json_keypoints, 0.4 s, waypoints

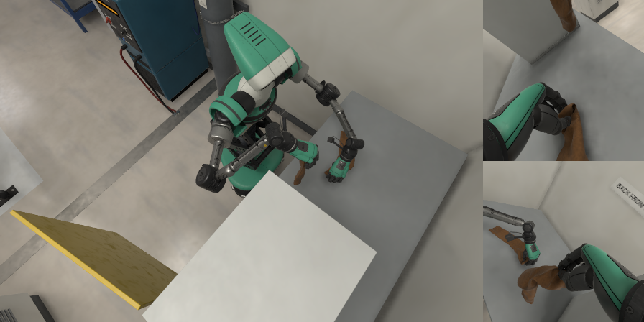R 459 -182 1159, 15 10 -98, 85 49 18, 0, tips 16 50 120, 23 59 127, 5 54 126, -13 48 121, -27 49 109. L 575 -18 826, 0 1 -100, -15 99 1, 11, tips 15 -34 124, 21 -59 125, 5 -59 125, -12 -59 122, -28 -61 109. Base. Camera 539 -602 1993, -30 28 -91, 76 65 -5
{"right": {"points": [441.1, -193.1, 1277.2, 450.3, -186.6, 1157.3, 467.3, -176.8, 1160.8], "thumb": [16.4, 49.7, 120.3], "index": [23.2, 58.8, 126.9], "middle": [5.1, 53.7, 125.5], "ring": [-12.9, 47.9, 121.3], "little": [-27.5, 49.2, 109.1]}, "left": {"points": [575.5, -19.1, 945.7, 572.8, -3.1, 825.8, 577.4, -33.3, 825.6], "thumb": [14.8, -33.6, 124.4], "index": [20.6, -59.0, 125.2], "middle": [4.7, -59.5, 125.0], "ring": [-12.5, -59.2, 121.8], "little": [-28.2, -60.6, 109.3]}, "base": [0.0, 0.0, 0.000]}

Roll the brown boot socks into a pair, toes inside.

{"right": {"points": [441.1, -193.0, 1277.3, 450.3, -186.5, 1157.4, 467.3, -176.7, 1160.9], "thumb": [20.7, 80.2, 100.1], "index": [19.2, 30.0, 113.2], "middle": [4.8, 40.8, 119.1], "ring": [-12.8, 48.7, 121.3]}, "left": {"points": [575.5, -19.1, 945.7, 572.3, 0.1, 825.8, 577.9, -36.4, 825.6], "thumb": [14.8, -31.6, 124.4], "index": [20.6, -63.1, 125.1], "middle": [3.7, -62.8, 125.3], "ring": [-12.5, -63.3, 121.8], "little": [-27.0, -65.5, 109.3]}, "base": [0.4, -0.4, 0.000]}
